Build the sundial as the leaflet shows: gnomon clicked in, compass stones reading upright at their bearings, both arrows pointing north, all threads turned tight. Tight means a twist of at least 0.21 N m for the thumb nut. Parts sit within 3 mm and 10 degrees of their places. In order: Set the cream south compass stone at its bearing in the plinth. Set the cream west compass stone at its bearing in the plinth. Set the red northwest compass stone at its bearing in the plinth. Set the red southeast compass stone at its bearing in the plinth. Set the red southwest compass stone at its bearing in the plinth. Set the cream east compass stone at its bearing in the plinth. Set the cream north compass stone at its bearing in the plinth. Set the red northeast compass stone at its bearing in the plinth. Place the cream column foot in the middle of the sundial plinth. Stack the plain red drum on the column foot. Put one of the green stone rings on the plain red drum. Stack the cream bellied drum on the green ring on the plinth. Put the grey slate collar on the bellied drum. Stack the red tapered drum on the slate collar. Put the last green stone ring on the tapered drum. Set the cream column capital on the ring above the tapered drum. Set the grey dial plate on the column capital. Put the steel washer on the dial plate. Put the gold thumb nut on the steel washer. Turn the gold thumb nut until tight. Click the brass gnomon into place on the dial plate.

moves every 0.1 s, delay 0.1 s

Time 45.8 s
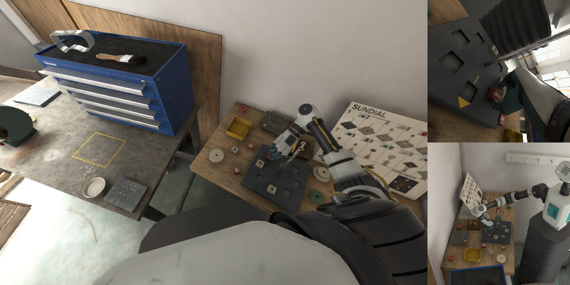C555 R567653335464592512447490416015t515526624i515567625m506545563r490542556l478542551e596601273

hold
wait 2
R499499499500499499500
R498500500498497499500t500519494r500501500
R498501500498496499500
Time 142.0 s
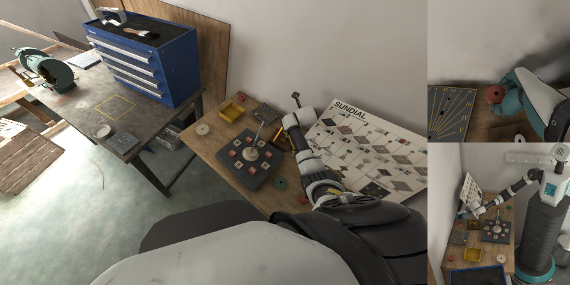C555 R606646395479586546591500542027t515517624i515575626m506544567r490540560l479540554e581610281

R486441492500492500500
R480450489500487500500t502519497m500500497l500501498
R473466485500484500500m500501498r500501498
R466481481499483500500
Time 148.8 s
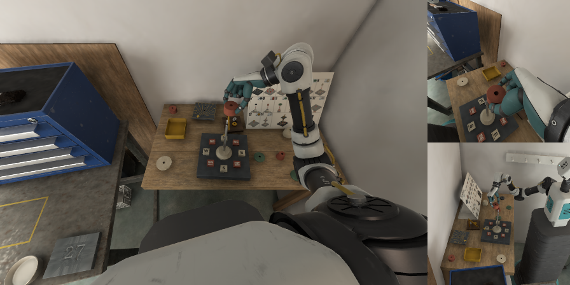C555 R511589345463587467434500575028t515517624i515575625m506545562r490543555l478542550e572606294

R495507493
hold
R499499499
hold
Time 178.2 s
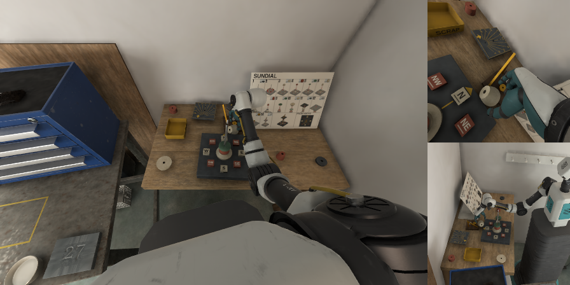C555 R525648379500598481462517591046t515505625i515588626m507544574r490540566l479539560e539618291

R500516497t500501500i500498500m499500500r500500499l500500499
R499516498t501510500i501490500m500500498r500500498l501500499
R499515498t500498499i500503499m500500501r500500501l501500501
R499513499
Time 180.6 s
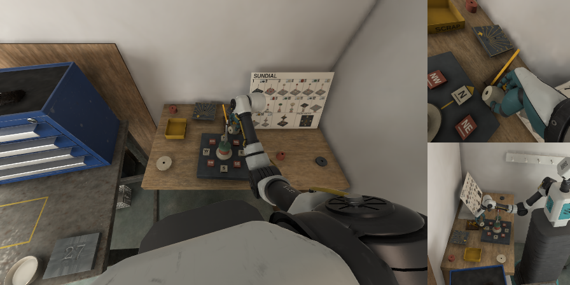C555 R525649378497598481462517591009t516530622i516564623m506544569r490540561l479540555e540618290

R492436496489498521500t501510498i501491498m500500497l500500498
R486438493487497524500t499489505i498510506m500500507r500500507l500500506
R488459493490498517500t499492504i498509505
R493481495495499508500t499495503i499505503
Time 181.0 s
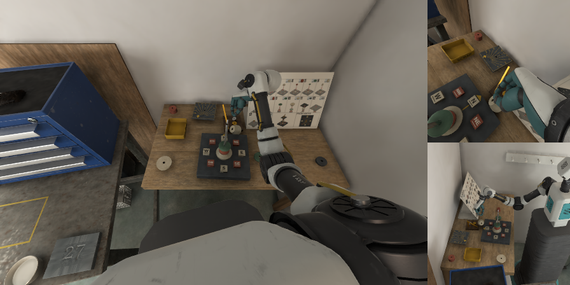C555 R521625377474591467455519587000t516540621i517554622m506543567r491540560l479539554e549610299

Rt499503501i500497501
Rt499505500
Rt499505500i500495500
Rt500505500i501493499
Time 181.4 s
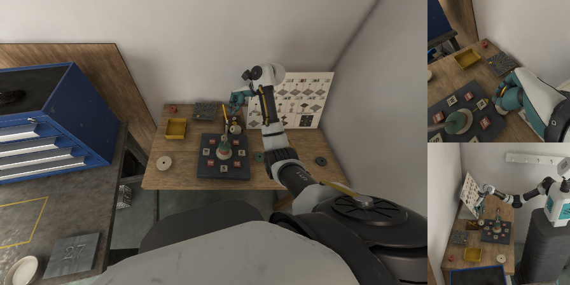C555 R519621375468587463453519586000t515537624i516557626m506544574r490540566l479539560e551608301

Rt500503500i500496500
Rt500495502i500506502m499500506
Rt500478503i500523503m499504523
Rt500461501i504541500m499528543
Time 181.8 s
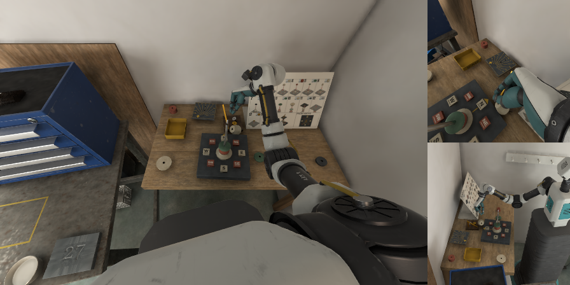C555 R519621375468587463453519586000t515539625i516555626m506544575r490540566l479540560e551608301

Rt501458498i505539498m500551543
Rt501469496i505527497m499556525
Rt500483496i504513497m502530507
Ri503510497m501516500
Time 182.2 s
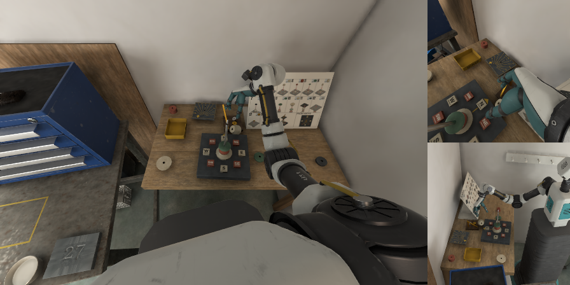C555 R519621375468587463453519586090t515492624i521598627m505597626r490540566l479540560e551608301

hold
hold
hold
R502507500501499498500t500516501i500490500m500490499
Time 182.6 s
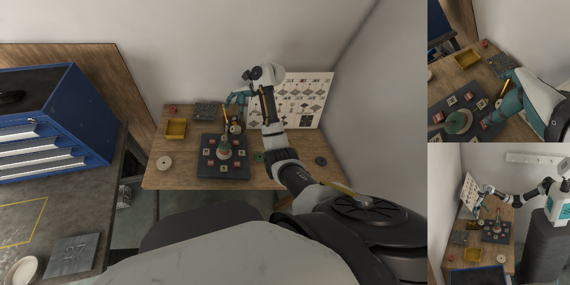C555 R519621375468587463453519586096t515488623i523604625m506606626r490540566l479540560e551608301

R506518502502498494500t500517502i500488501m500489500
R510533504505495486500t500515501i500489500m500489500
R512542505509493479500t500506500i500491499m500488500
R512545505511492477500t500504500i500497500m500495500
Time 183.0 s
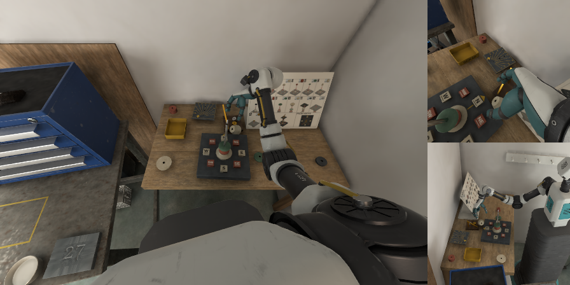C555 R523630377480592465451521585072t515505625i523591626m506594626r490540566l479540560e546610299

R511542504510492478500i500496500m500495500
R507532502507494485500t500504500i500499500m500499500
R504521500504497492500t500510500i500495500m500496500r500500498l500500498
R502510499502499497500t500503500i500499500m500498500r500500499l500499500
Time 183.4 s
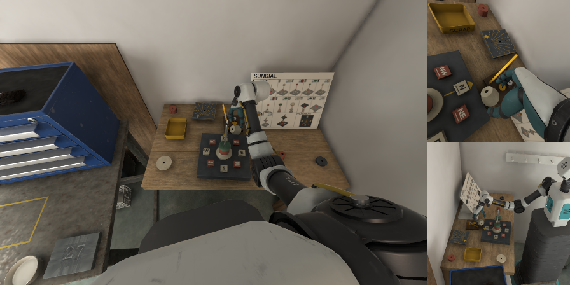C555 R527645379505597475449524583064t515508625i523586626m506588625r490540566l479540560e541614296

R500503499t500497500r499500500
Rr500500501l500500501
Rr500500501
hold
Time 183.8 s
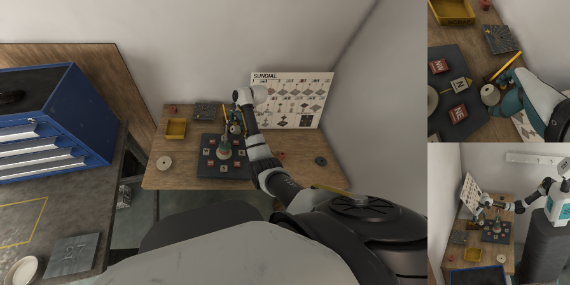C555 R528648379508597476449524583062t515508625i523585626m506586625r490540566l479539560e540614295

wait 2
R499504499
R499511499
R499516498
R500515497
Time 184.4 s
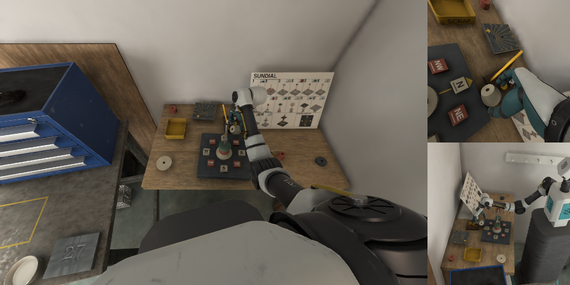C555 R528652379508597476449524582062t515508625i523585626m506586625r490540566l479539560e540615294

R501515495
R501513495
R500507496
hold
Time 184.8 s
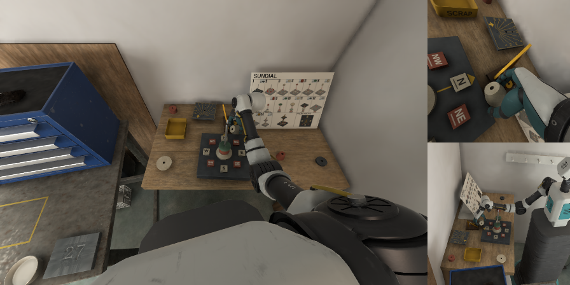C555 R528658378508597476449524583062t515508625i523585626m506586625r490540566l479539560e540616292

hold
hold
Rt500505500i500495500m500495500
hold
Rm500495500
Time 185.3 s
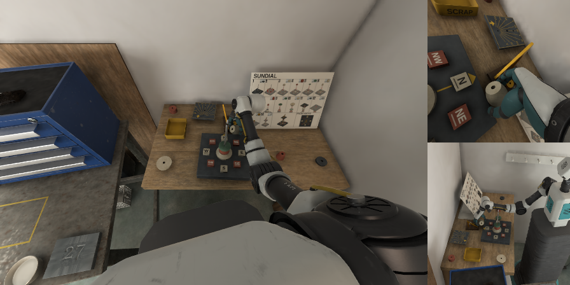C555 R528658378508597476449524583058t515510625i523583626m506583626r490540566l479539560e540617292

Rt500504500i501500500m501495500
Rt500504500i500501500m501500500
Rt500504500
Ri500497500m500496499
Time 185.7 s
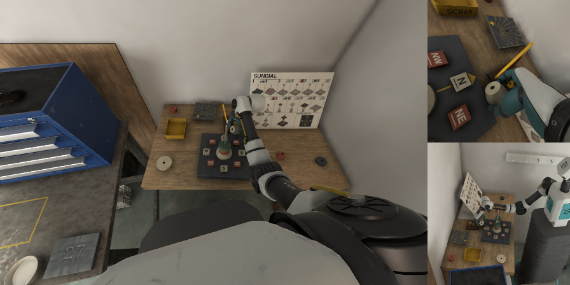C555 R528658378508597476449524583053t515514625i524582626m507581626r490540566l479539560e540617292

Rt501510498i500492499m499491498r500500497l500500498
Rt501518497i499489499m499487497l501500497
Rt501519497i499490499r500500497
Rt501520497i499489499m500487498r500500497l501501497
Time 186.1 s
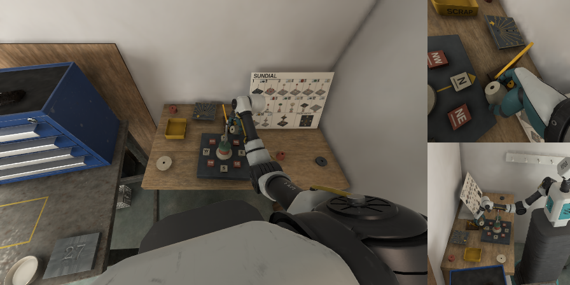C555 R528658378508597476449524583050t515515624i524580625m506580625r490540564l479539557e540617292

Rr500500497
Rr500500497l500500498
Rm500488497r500500497l500500498
hold
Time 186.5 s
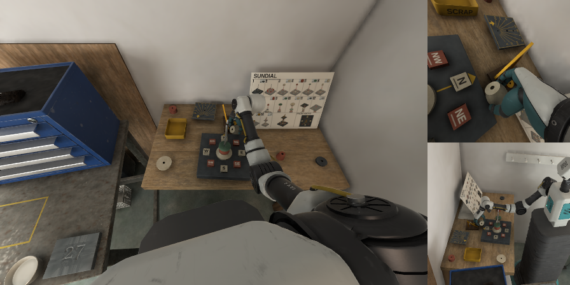C555 R528658378508597476449524583049t515515624i524580625m506579626r490540560l479540555e540617292

Rr500501497l500501498
hold
R499497499
R499491499r499501499l500501498
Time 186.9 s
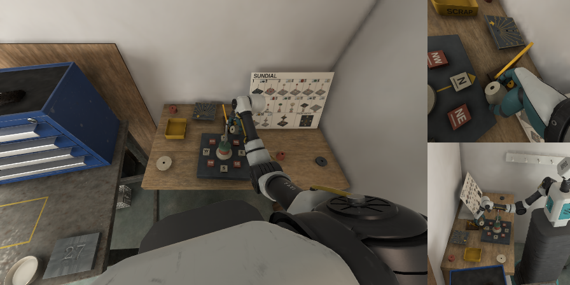C555 R528658378508597476449524583049t515515624i524580625m506579626r490541557l479541552e540617292

R499483499
R499477499
R499476499r500502499
R499478499
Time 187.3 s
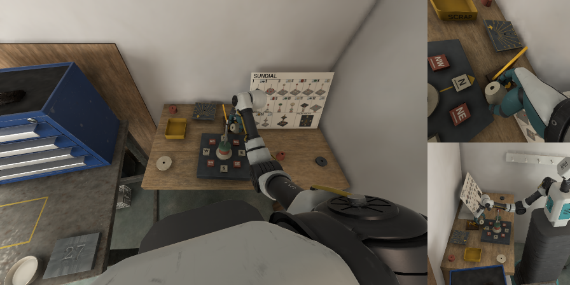C555 R528651378508597477449524583049t515515624i524579625m506579626r490542556l478542551e540616293

R500481499
R500487499
hold
hold
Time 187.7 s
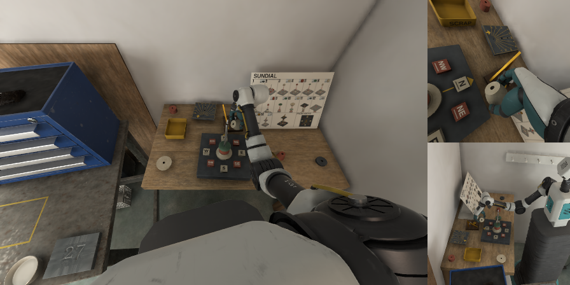C555 R528647378508597476449524583049t515515624i524579625m506579626r490543556l478542551e541615294

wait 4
R499487499
R498473498500500501500
R497455498499499507500
R495443497497498514500
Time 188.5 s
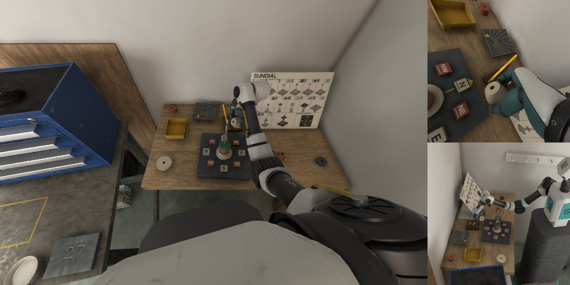C555 R528641378507597476449524583049t515515624i524579625m506579626r490543556l478542551e541614295

R491434495495497521500
R483433491494496526500
R472440485492497530500
R462449479490498531500
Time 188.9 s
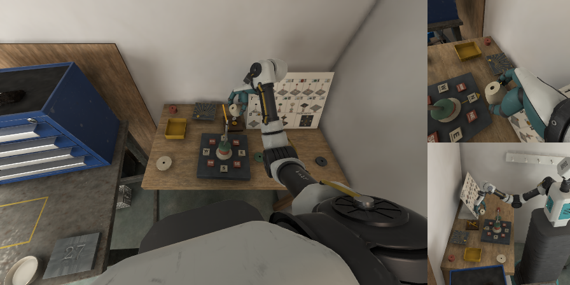C555 R522616375480593470440512579049t515515624i524579625m506579626r490543556l478542551e550607302

R461456469488499531500t502521496
R468460461488500530500
R485462452488501528500
R500465447488501524500
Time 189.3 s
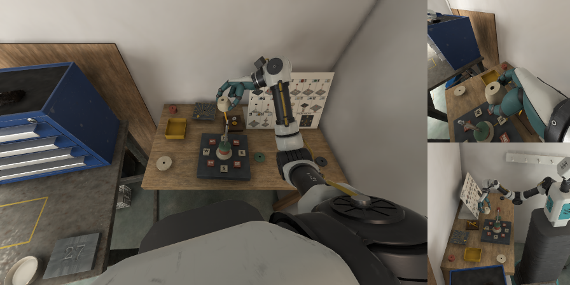C555 R507597360443569456437497578049t515515624i524579625m506579626r490543556l478542551e567607296

R508474449490501518500
R509484456492500513500
R505497470495500507500
R502505483
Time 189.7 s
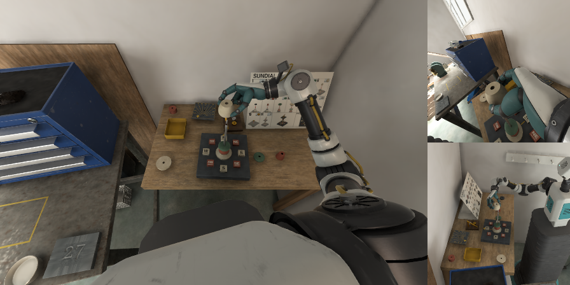C555 R509590344432554450438494578049t515515624i524579625m506579626r490543556l478542551e587603285

R499506493499500501500
hold
hold
hold
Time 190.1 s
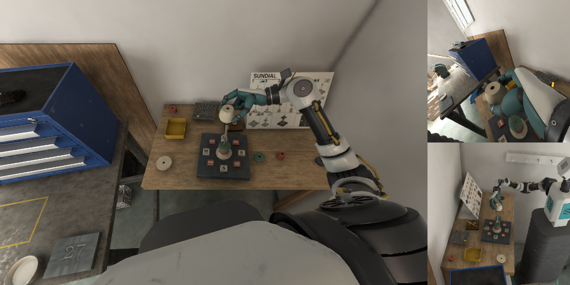C555 R510592341431552450438494579049t515515624i524579625m506579626r490543556l478542551e593600280

hold
hold
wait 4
R498499500
hold
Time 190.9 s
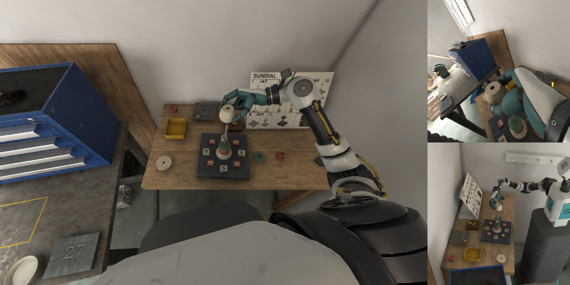C555 R510592341431552450438494579049t515515624i524579625m506579626r490543556l478542551e593600281

hold
R499498499
hold
R499499499
R499504499500499499500
R500511499
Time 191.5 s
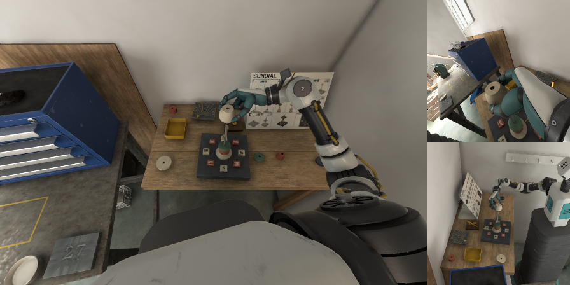C555 R510592342431552450438494579049t515515624i524579625m506579626r490543556l478542551e592601281

R500515499
R500517499500499500500
R499521499
R499526500
